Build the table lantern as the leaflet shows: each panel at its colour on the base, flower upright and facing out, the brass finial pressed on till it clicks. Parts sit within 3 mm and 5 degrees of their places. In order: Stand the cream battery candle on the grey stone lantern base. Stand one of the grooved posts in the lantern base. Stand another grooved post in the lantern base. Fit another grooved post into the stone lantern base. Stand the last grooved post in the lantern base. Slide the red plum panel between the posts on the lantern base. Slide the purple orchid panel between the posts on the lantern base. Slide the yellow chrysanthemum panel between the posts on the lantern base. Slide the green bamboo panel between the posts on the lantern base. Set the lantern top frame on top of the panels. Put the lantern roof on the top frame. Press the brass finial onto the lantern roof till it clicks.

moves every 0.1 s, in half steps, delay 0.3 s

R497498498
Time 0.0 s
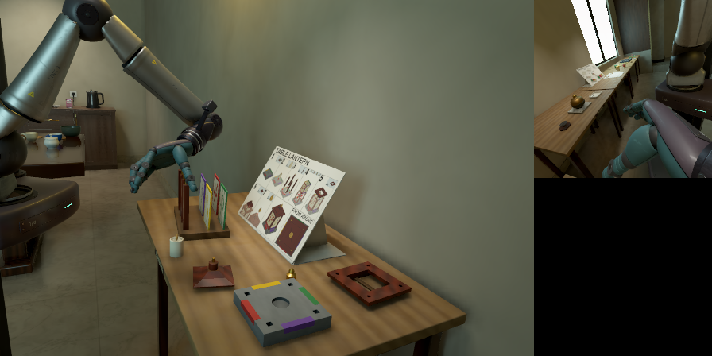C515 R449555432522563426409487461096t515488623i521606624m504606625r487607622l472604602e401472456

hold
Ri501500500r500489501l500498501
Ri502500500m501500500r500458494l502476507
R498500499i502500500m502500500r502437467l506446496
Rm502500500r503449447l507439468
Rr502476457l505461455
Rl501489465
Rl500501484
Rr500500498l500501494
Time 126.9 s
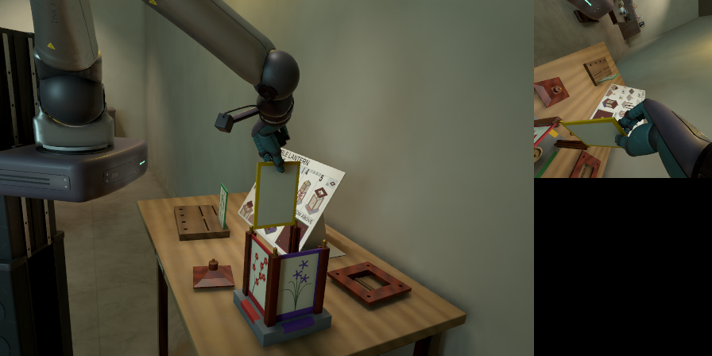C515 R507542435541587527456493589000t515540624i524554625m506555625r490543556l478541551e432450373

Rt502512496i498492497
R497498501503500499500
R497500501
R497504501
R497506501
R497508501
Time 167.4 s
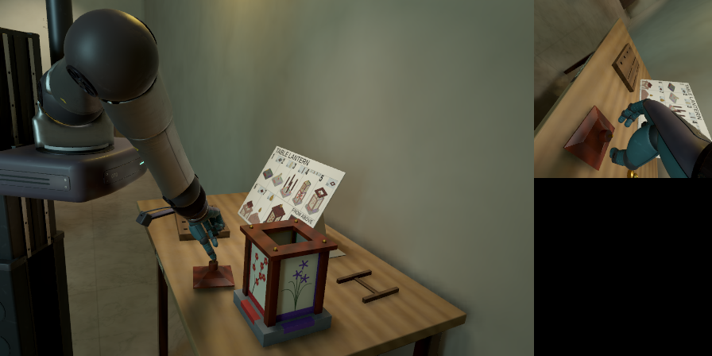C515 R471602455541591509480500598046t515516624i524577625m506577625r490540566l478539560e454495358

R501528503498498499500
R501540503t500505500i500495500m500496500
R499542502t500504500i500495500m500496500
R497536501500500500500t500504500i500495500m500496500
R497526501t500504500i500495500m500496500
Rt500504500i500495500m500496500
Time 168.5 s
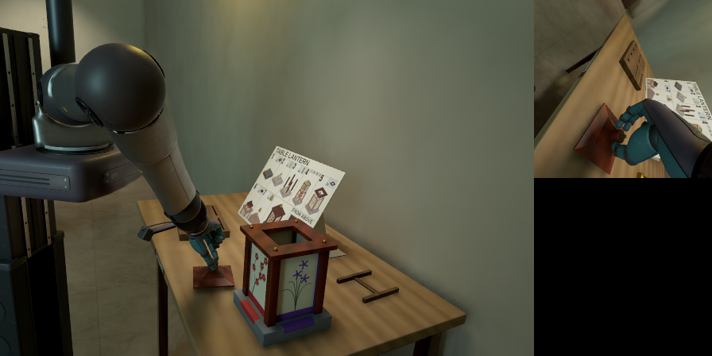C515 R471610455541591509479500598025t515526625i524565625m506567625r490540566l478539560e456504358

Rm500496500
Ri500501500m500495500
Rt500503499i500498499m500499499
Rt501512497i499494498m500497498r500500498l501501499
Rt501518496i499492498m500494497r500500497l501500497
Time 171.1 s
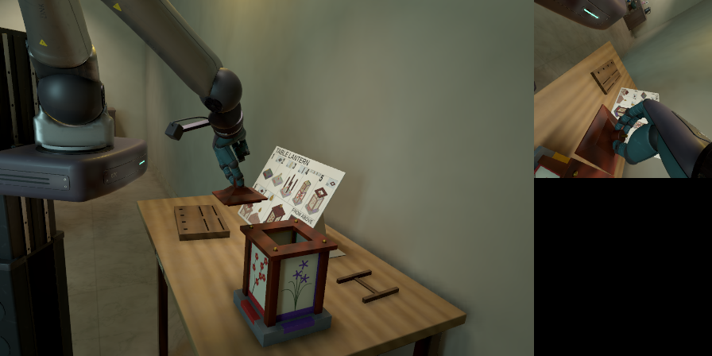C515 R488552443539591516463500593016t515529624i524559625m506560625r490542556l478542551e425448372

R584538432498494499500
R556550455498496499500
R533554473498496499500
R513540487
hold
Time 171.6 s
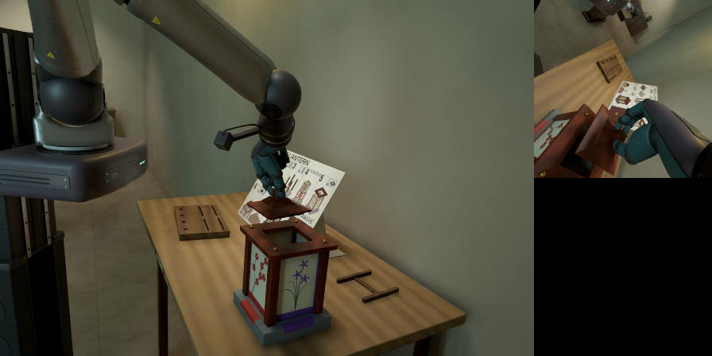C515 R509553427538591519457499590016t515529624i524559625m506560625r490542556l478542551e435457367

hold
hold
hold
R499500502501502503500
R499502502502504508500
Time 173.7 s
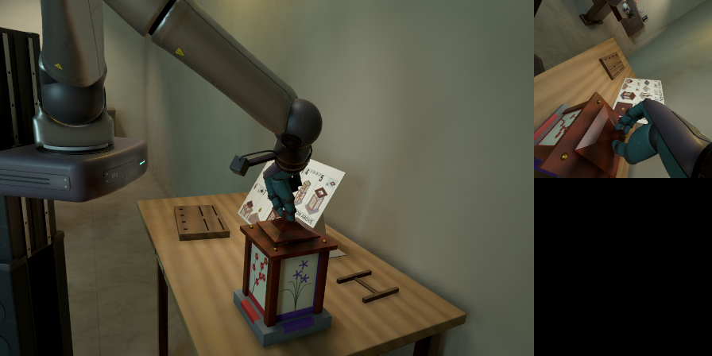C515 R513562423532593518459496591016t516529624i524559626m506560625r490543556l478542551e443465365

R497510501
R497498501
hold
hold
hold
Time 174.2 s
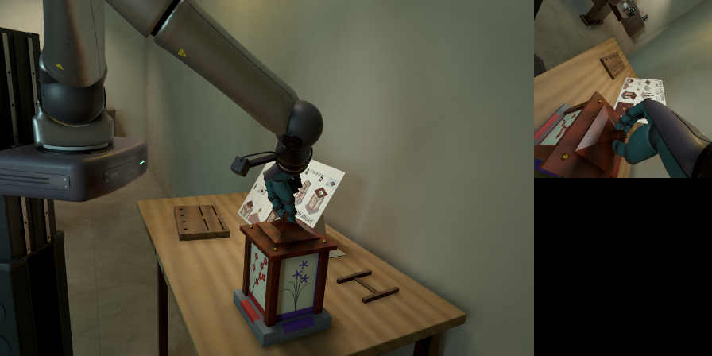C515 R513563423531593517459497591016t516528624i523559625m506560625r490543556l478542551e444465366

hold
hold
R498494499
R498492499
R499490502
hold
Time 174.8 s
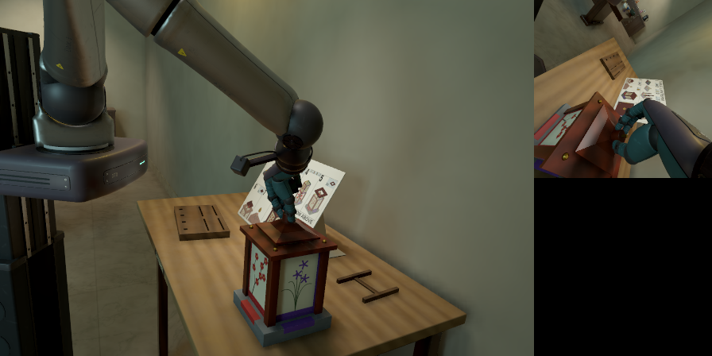C515 R513563423531593517459497591016t516529624i524559625m507560625r490543556l478542551e444465366

R499496502
R497498501
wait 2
R497498501497498501500
R497498501494496501500
R497500501494494501500
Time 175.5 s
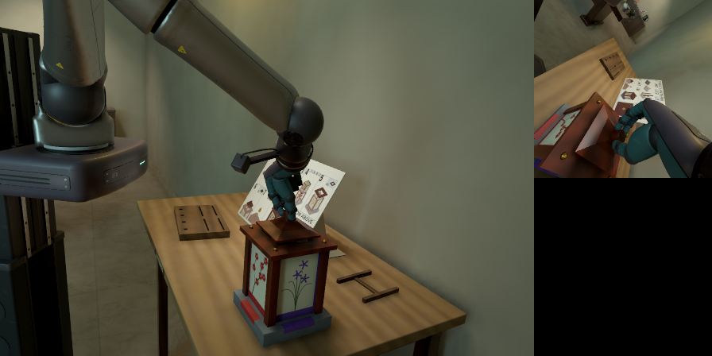C515 R513562423531593517459497591016t516529624i524559625m507560625r490543556l478542551e443464366

R497504501
R497508501
R497512501
R497512501
R497512501
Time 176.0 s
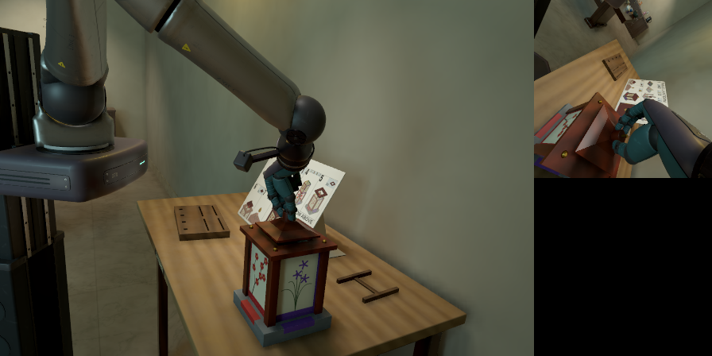C515 R513562423530594516457499590016t516529624i524559625m507560625r490543556l478542551e444463367

R497510501
hold
hold
hold
Rt501511497i499494498m499495498
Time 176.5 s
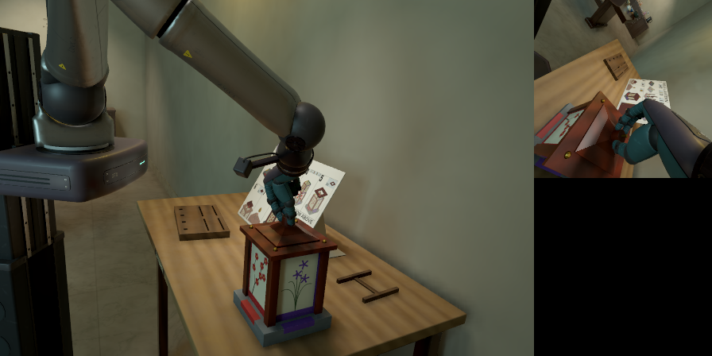C515 R513565423530594516457499590016t516529624i524559625m507560625r490543556l478542551e445465366

R500500500t501500500i501500500m500499500
Rt500498500i500502500m500502500
R498498499t500496500i500504500m501504500
Rt500491500i500513500m500512500r500499502l500499501
R497498501t500489500i500515500m500514500r500499504l500500503
Rt500495500i500510500m500509500l500499503
Rm500503500r500499506l501497504
Rt500502500l501498505
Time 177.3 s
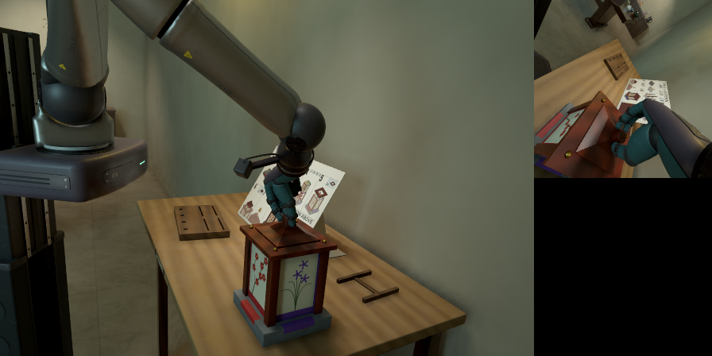C515 R513565423530594516457499590027t515523624i524564625m507565625r490542556l478541551e445465366

Rr500499505
R497482501t500505500i499498500m500499500l500500503
R497452501t500512498i499495499m499495499r500499500l500501500
R498422503500508500500t500505499i500497499m500497499r500500501l500500501
R499404506499520502500t500511497i500494499m500493498r500500498l501501499
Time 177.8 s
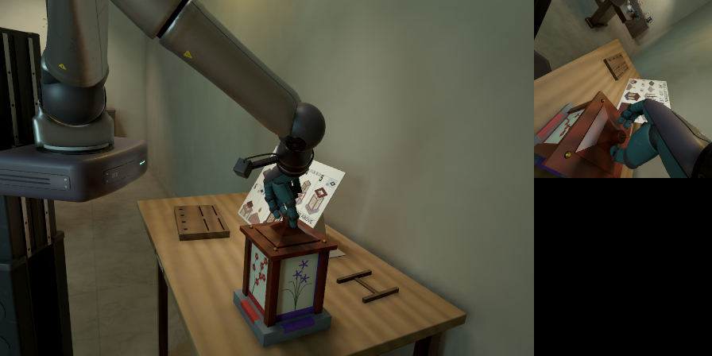C515 R513565423530594516457499590041t516519624i524574625m507574625r490541564l479539558e445465366

R503414518501538503500t499495501i500501501m500501501r500500501l501500501
R506444536500554504500i500502501
R510480548501566506500
R510506556501572506500
R511520554502574504500
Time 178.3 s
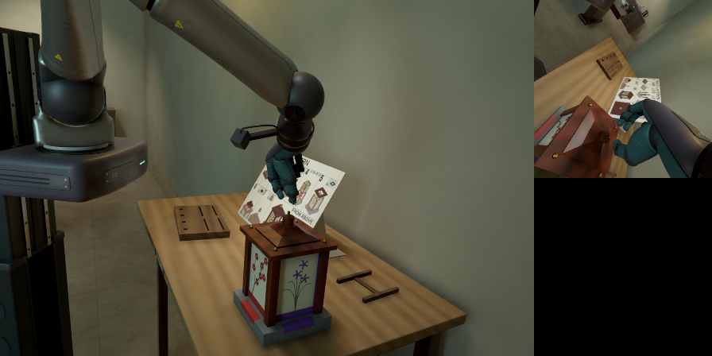C515 R513552424531594513464499593024t516529623i524569625m506568624r490540565l479540559e439456370

R509528550502576504500
R509530546505576503500
R509532543505576503500
R509532539505576503500
R509532539503576502500
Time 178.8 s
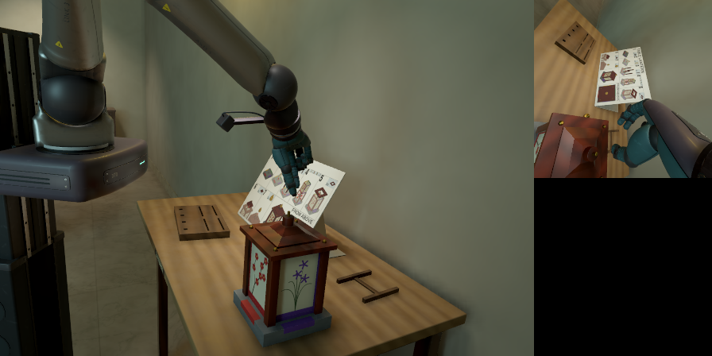C515 R515551432530595500505498600035t515522624i524572625m506572625r490540566l479539559e437448377

R508530536503576502500
R508530536504576500500e550486575
R508530536504576500500e554494573
R508530536504576500500
R510530534504576500500
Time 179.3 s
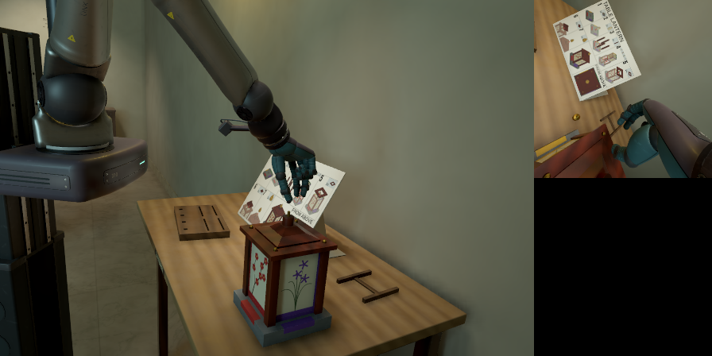C515 R518558441524596488559496581035t515522624i524572625m506572625r490540566l479539560e443444388

R508530533504576500500
R508532533506576499500e569530564
R506532532504576498500e572538559
R506534532504576498500
R507536530504576498500
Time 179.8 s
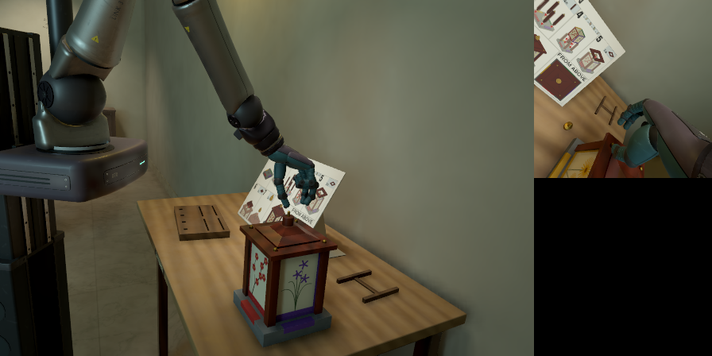C515 R519564447516597482589494546035t515522624i524572625m506572625r490540566l479539560e454444403

R507538530504576498500
R507540530504576498500
R507542530505576496500
R505544529503576495500
R505550526503574495500
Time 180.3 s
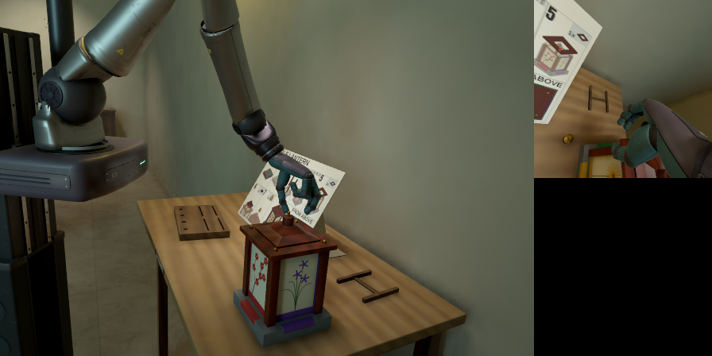C515 R521572454506598480599492490035t515522624i524572625m506572625r490540566l479539560e468453414

R503556525501574494500
R503568518500568496500e552592553
R502586513500556496500
R500602504501538498500
R497612501501520498500
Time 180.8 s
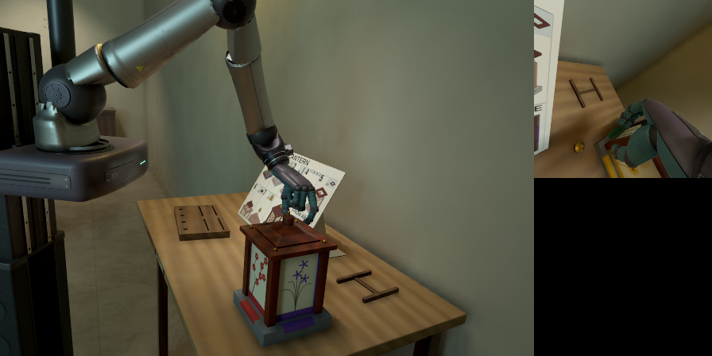C515 R523581460499598482581491442035t515522624i524572625m506572625r490540566l479539560e479466427

R498606499
R498590499
R498564499
R498536499
hold
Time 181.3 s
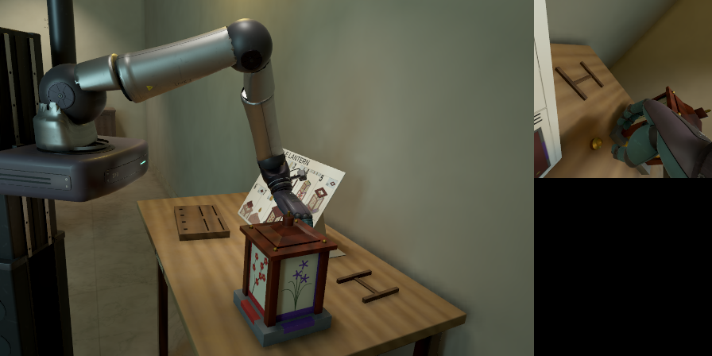C515 R523600462495598483563490423035t515522624i524572625m506572625r490540566l479539560e488485435

hold
hold
hold
R498512499t500506500i500495500m500495500
R500524500
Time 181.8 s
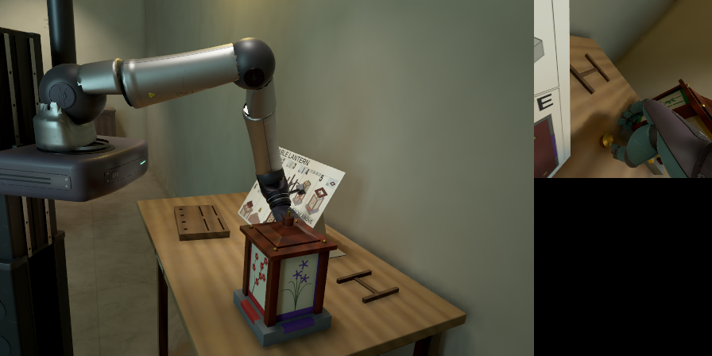C515 R523608462496599483563490423035t515522624i524572625m506572625r490540566l479539560e489491437

R499536502i500495500m500494500
R500538500t500504500i500495500m500494500
R498532499t500504500i500495500m500495500
R497522498t500504500i500495500m500494500
R497512498t500504500i500495500m500494500
R497506498t500504500i500495500m500494500
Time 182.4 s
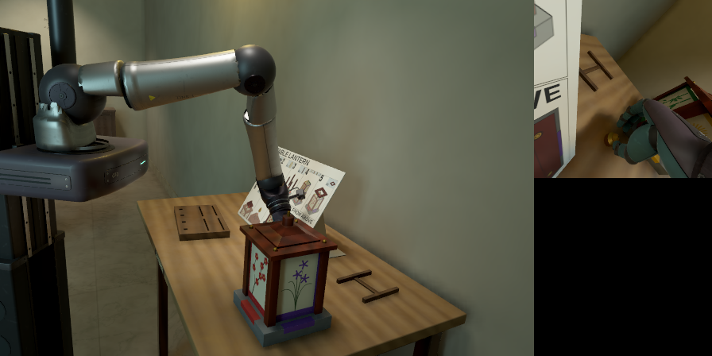C515 R523612462496599483563490423023t515528624i524566625m506566626r490540566l479539560e490495439

Rt500499500i500494500m500494500
R498502499i500494500m500500499
Ri500494500
Rt500502500i500497500m500497499
Rt501510498i499496498m500493498r500500499l500500499
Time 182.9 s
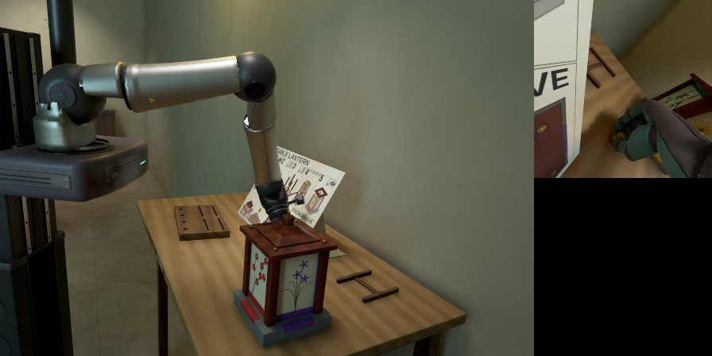C515 R523616462496599483563490423011t515532625i524558626m506558626r490540566l479539560e490497439

Rt502519494i498493496m499489496r500500497l500500497
Rt503524491i497490495m499487494
Rr500500497l501500497
R497496498t502522492m500487494r500500497l501501498
R497478498i498489496l501501498
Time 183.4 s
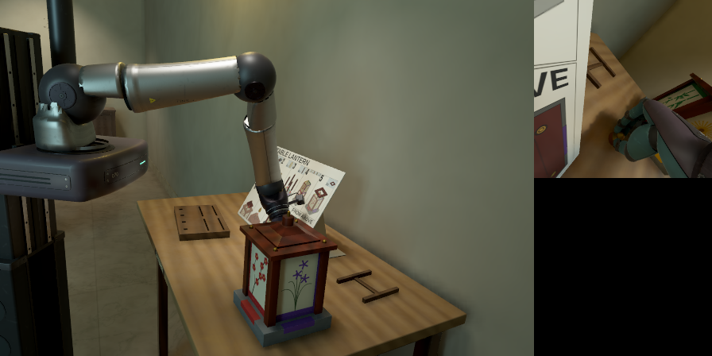C515 R523616462496599483563490423008t515532624i524554625m506557626r490540565l479539558e490497439

R497452498r500500497l500500498
R498416499t501518493i498491496m499488494l500500498
R498388499t501515495i498494497m499490495r500501497l500500498
R498368499500496500500t501517494i498493497m498489495l500501498
R498358499500488500500t502520493i498492497m498488494r500501498l500501498
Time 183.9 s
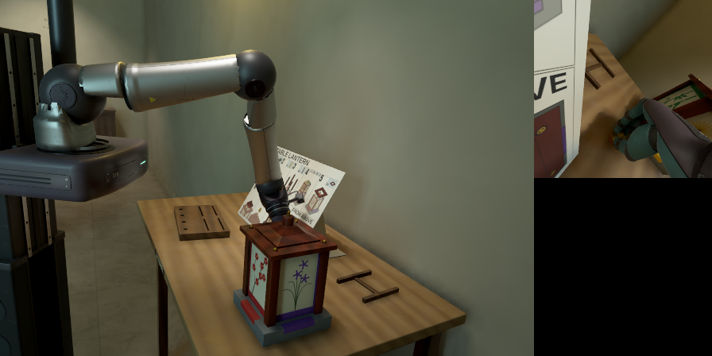C515 R523615462496599483563490423006t515534624i524553625m507557626r490540561l479540555e490495439

R497354498500480500500t502522492i497490496m499487494r500501498
R497352498500470500500i497491496l500501499e447388453
R495352492500464500500i497490496m500486493r499501499
R494356482500460500500r499502499
R489366458500458500500
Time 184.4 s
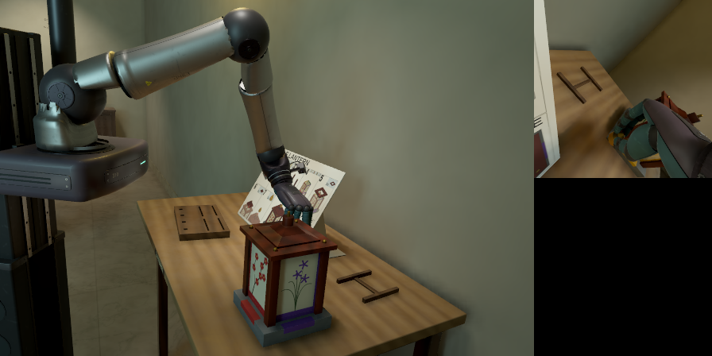C515 R523590462497599483567490426006t515534624i524553625m505557626r490541557l478541552e484476433

R482380430500456500500
R474398404500454500500
R470414385500454500500
R466428376500456500500
R467440371500458500500e356424437
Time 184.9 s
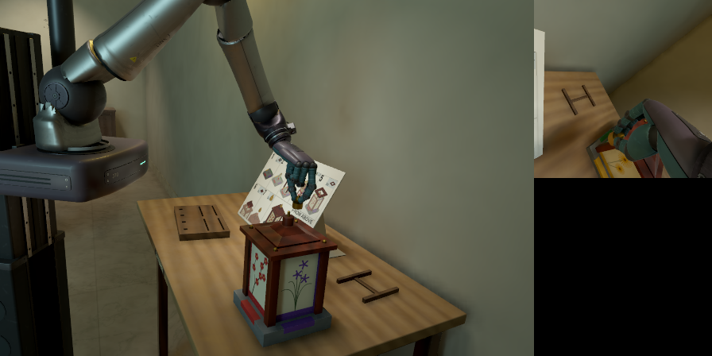C515 R522563457501599483584490446006t515534624i524553625m507557626r490543556l478542551e469453421

R468460377500464500500
R471484388500470500500
R476514417500478500500
R484532450500484500500
R490532475
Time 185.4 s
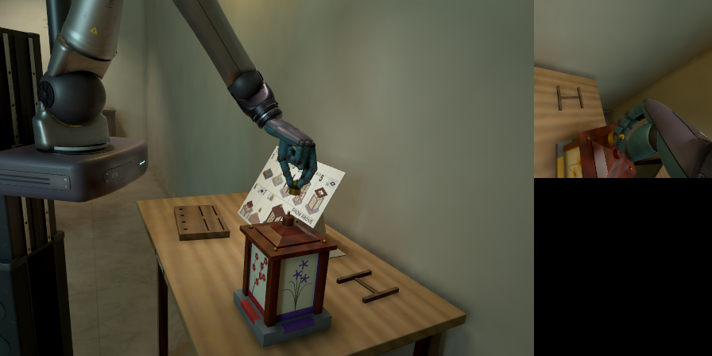C515 R517549434506599484596490473006t515534624i524553625m507557626r490543556l478542551e442436406

hold
hold
hold
hold
hold
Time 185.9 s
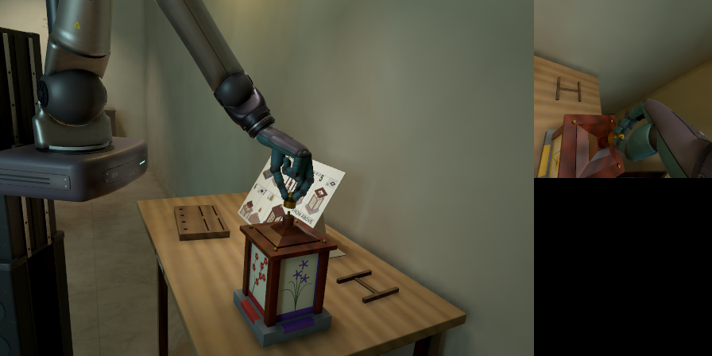C515 R515553423508599485598490484006t515534624i524553625m507557626r490543556l478542551e438435401

R499502502497500498500t501522492i498491497m499485493
R499504502493500496500
R497504501490500494500
R497504501491500492500
R497504501
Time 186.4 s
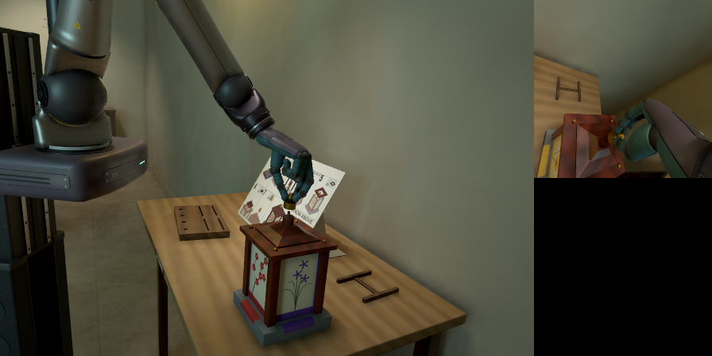C515 R515553423508598484598489484006t515534624i524552625m508557626r490543556l478542551e438435400

R497504501
R497504501i498493496m496484491
hold
hold
hold
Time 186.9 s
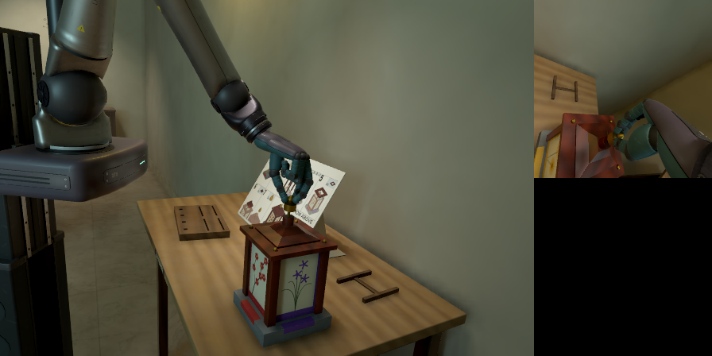C515 R515554424512597480598485484006t515533624i524552625m509557626r490543556l478542551e441437400

R497498498498500499500
R497498498495500497500
R494498499491500492500
R493500500
R496504500494500494500
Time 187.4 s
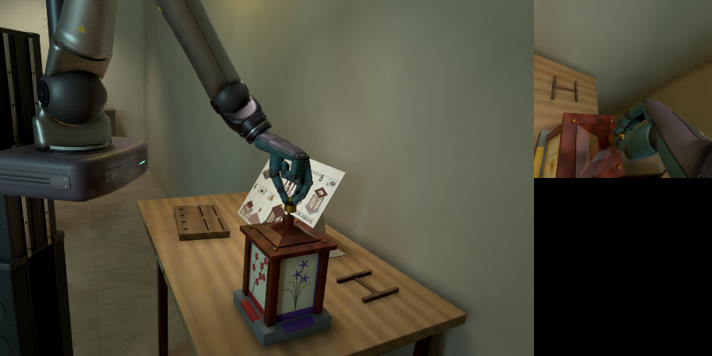C515 R515554424512597480598485484004t515535624i524551624m504556626r490543556l478542551e441437400

R496508500
R497510501
R497512501
R498498499t500521492i498494498
hold
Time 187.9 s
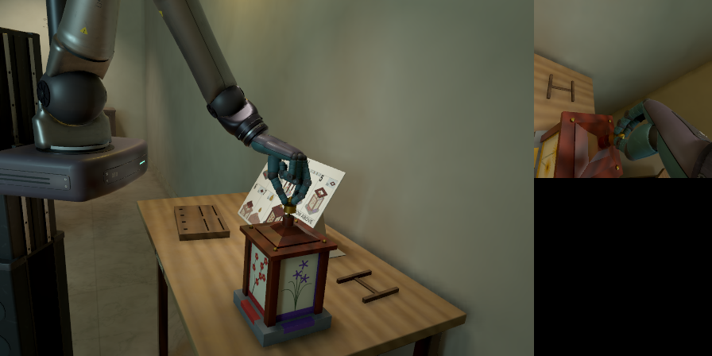C515 R514555423516596476597480485004t515535624i524551624m504556626r490543556l478542551e444438400

hold
hold
hold
hold
R496496500
R496494500
